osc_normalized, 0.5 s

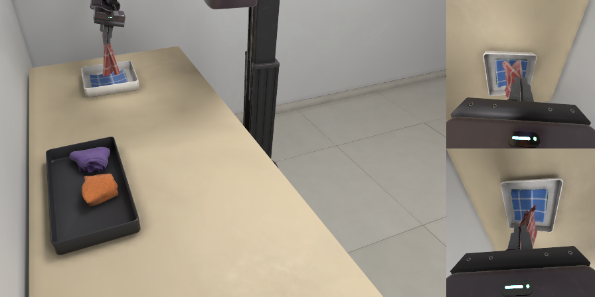R 552 -169 236, 23 21 -95, -96 -14 -26, 3. L 532 -27 237, 27 -8 -96, 96 14 26, 3. Base. Camera 380 1526 803, -16 -79 -60, -98 20 0

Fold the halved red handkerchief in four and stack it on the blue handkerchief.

[0.001, 0.004, 0.000, -0.004, 0.000, 0.000, 0.94, 0.001, 0.004, 0.000, -0.004, 0.000, 0.000, 0.94, 0.000, 0.000, 0.002]
